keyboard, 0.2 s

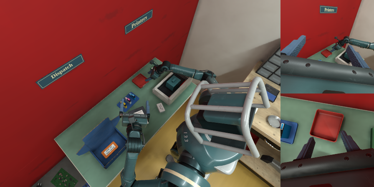R 68 1045 806, -58 80 17, 29 1 96, 70. L -23 693 373, 0 7 100, 99 14 -1, 110. Base. Camera 1141, 0 85 52, 100 0 0

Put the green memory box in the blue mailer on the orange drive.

R> d25 f8 w37 e4 l1
